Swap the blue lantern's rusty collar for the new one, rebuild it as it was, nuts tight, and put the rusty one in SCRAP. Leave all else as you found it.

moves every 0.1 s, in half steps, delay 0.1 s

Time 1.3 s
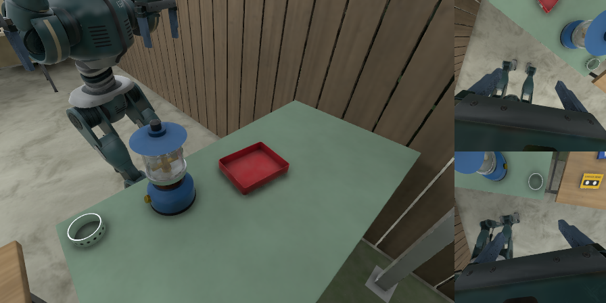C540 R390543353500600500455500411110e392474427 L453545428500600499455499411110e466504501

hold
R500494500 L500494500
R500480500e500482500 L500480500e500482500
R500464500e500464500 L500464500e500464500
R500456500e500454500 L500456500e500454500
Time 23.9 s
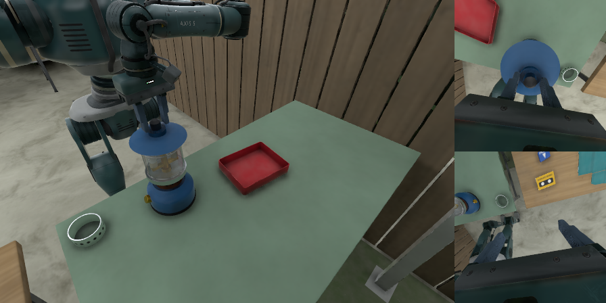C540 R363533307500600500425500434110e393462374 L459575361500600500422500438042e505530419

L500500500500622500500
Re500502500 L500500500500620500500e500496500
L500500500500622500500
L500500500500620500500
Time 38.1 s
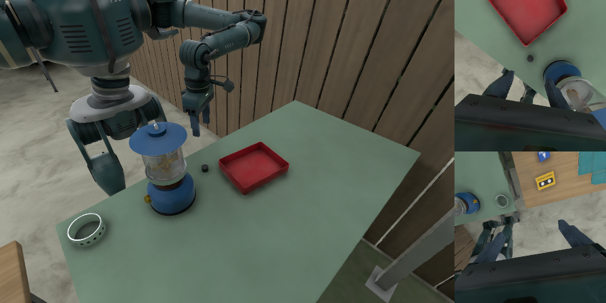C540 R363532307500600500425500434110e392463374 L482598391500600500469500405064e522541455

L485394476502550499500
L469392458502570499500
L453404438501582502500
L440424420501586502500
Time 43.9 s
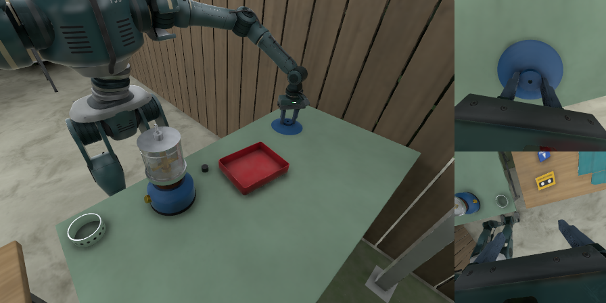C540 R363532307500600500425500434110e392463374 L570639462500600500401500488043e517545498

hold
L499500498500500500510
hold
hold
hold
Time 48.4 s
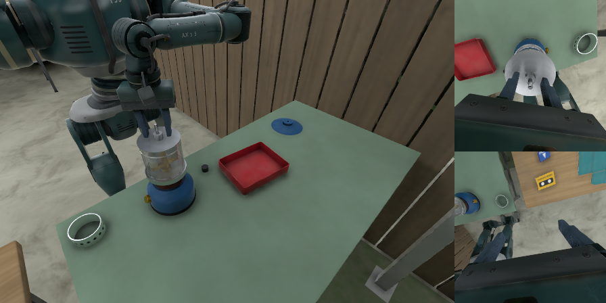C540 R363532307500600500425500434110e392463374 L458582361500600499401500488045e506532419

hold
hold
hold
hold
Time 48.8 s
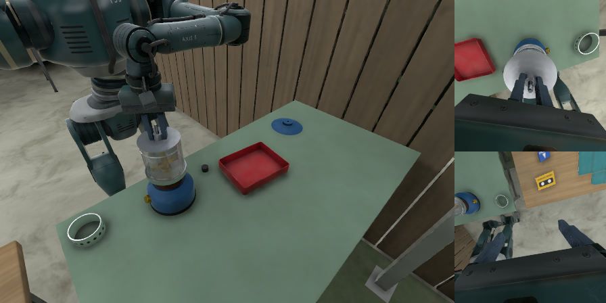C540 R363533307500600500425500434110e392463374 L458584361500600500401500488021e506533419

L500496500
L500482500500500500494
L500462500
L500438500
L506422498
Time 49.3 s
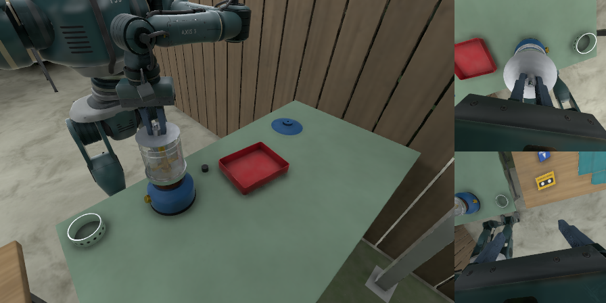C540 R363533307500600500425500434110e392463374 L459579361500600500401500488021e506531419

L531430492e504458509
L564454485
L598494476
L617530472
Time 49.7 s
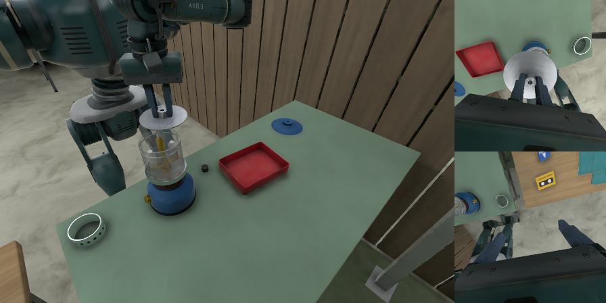C540 R363533307500600500425500434110e392464375 L465567360500600500401500489021e507524421

L612570473
L596598478
L574618482e507550512
L559630485
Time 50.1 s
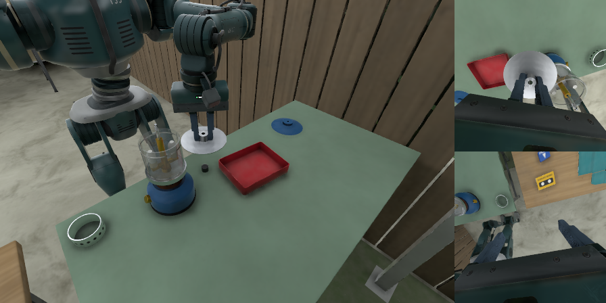C540 R363532307500600500425500434110e392464375 L490582354499600500401499488021e510531425

L544636489
L530642493
L519644496
L512642496e473564490
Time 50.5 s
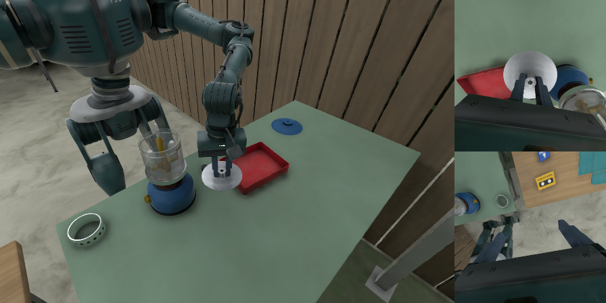C540 R363533307500600500425500434110e392463374 L499611352499600500401499488021e509544425

L506632498e468558484
L500616497e465554487
L499586498e472542489
L497554500
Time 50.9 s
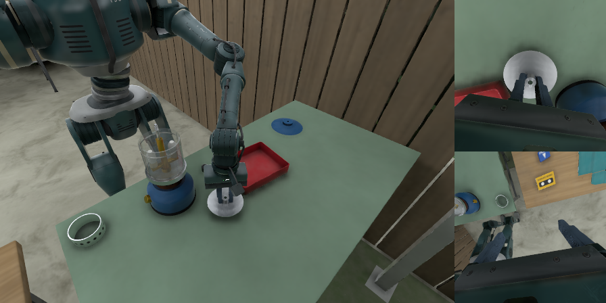C540 R363533307500600500425500434110e393463374 L501637351499600500401500488021e502557423

L497524500
hold
hold
hold
L500500500500500500510
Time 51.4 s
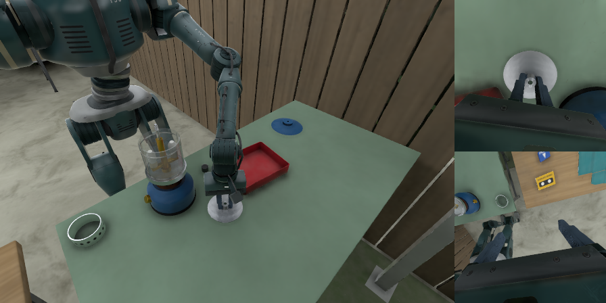C540 R363532307500600500425500434110e393463374 L500642351500600500401500488021e500560422

hold
hold
hold
L500486500500500500508
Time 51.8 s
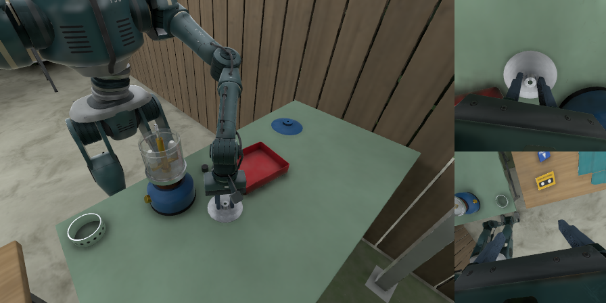C540 R363532307500600500425500434110e392463374 L500642351500600500401500488031e500560422

L500464500
L499434498500504500500
L498410501500510500500
L496392501500516500500e531444512
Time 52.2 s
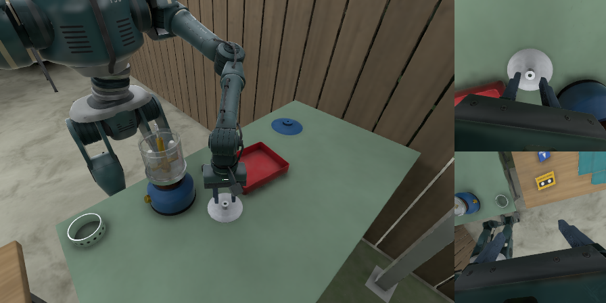C540 R363533307500600500425500434110e392463374 L500634351500600499401500489039e503557423

L491382502500522500500e528436511
L485376504500526500500e524436509
L478378507501530502500e519440508
L469380508501532502500
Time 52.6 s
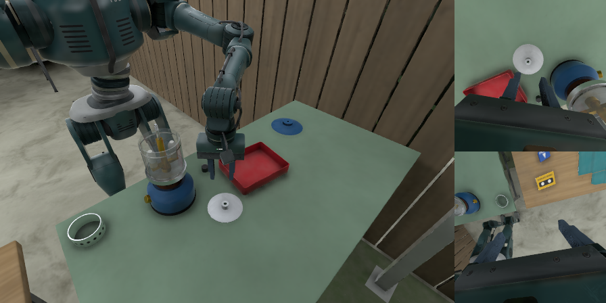C540 R363533307500600500425500434110e393463374 L498607352500600499400500507039e509544426

L459382509501532502500
L448386511502532499500
L438394514502534499500
L423406518500532500500e493450490
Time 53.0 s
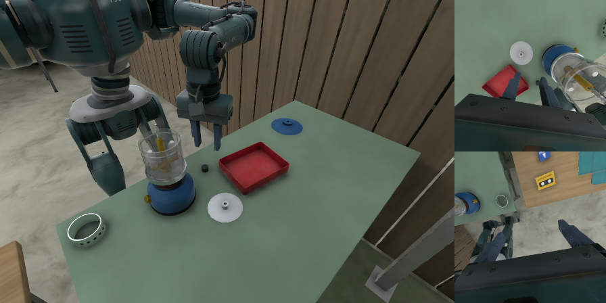C540 R363533307500600500425500434110e393463374 L488582354500600499405500531039e511533426

L408420521501530502500
L398446524501526502500
L395476524501522502500
L413504521501518502500
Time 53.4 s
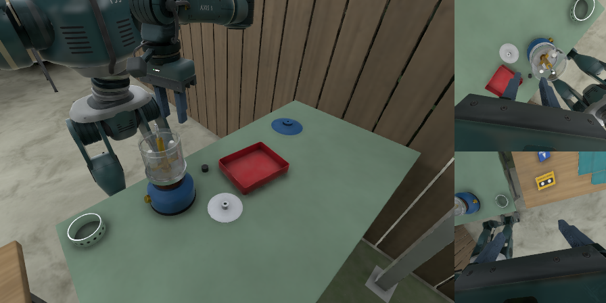C540 R363532307500600500425500434110e392463374 L468567359500600499413500550039e508524423

L448522514500510500500
L478524507500504500500
L493514500
hold
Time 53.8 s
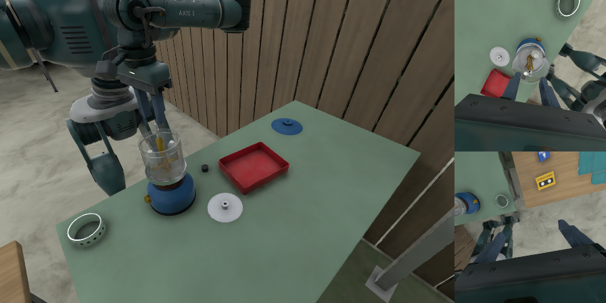C540 R363532307500600500425500434110e392463374 L458571361500600499417500556039e505526419

hold
hold
L500516500
L500532500500496500500
L501552502500492500500
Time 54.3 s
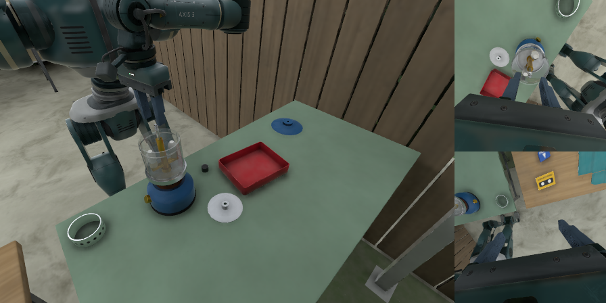C540 R363532307500600500425500434110e392463374 L458572361500600499417500556039e505527419

L500566500500490500500
L500572500500488500500e502528503
L500566500500490500500e498530501
Re500496497 L500550500500494500500e500524503
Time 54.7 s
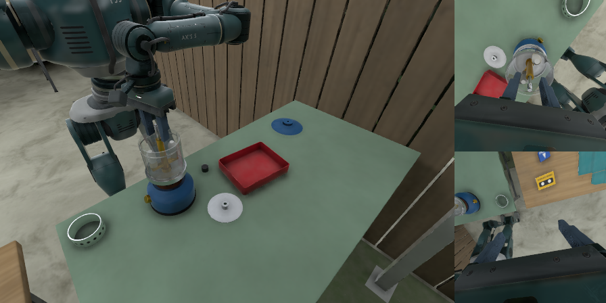C540 R363532307500600500425500434110e392463374 L458585361500600500413500550039e506533419

L500534500500498500470
L500516500
hold
hold
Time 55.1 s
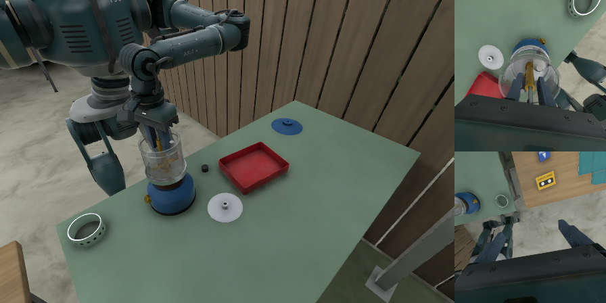C540 R363533307500600500425500434110e393463374 L458593361500600500412500547029e506537420

hold
hold
L500496500
L500482500
L502462499
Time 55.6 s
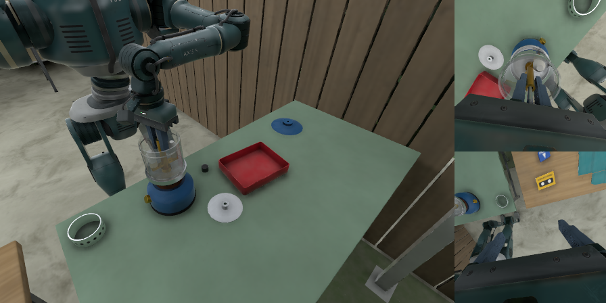C540 R363533307500600500425500434110e393463374 L458593361500600500412500548017e506537420

L502432499
L500406500
L500394500
L499392498
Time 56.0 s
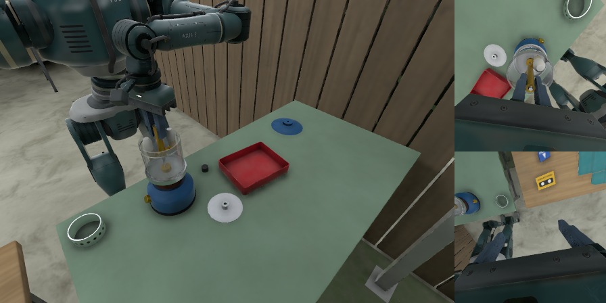C540 R363532307500600500425500434110e393463374 L459580361500600500412500548017e506531419

L499392498e490438497
L502398503e491426504
L514416515500498500500e503434520
L528442534e520454540
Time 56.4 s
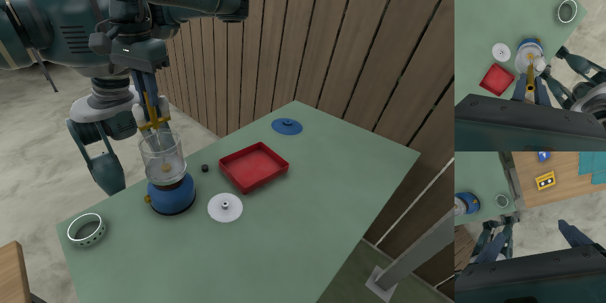C540 R363533307500600500425500434110e393463374 L459557361500600500412500548017e504518419

L549484561500498500500
L567518585500498500500
L573544593501496502500
L573560593
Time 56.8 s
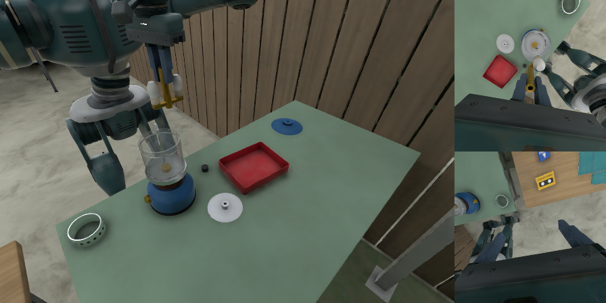C540 R363533307500600500425500434110e393463374 L468552373500600499411500546017e512514432

L567572589502496499500
L565576586502496499500
L563580583500496500500e522542612
L563584580501496502500e514538618
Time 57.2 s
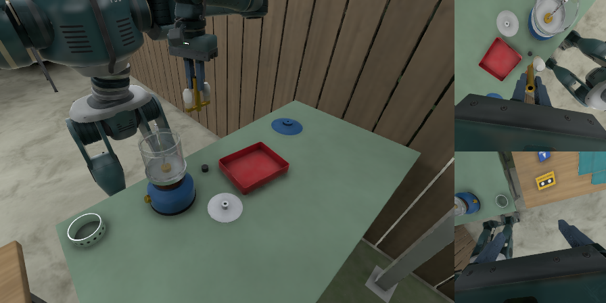C540 R363533307500600500425500434110e393463374 L481564390500600499410500544017e522524455

L559590578501496502500
L555594573500496500500
L552600569500496500500
L550604563502496499500
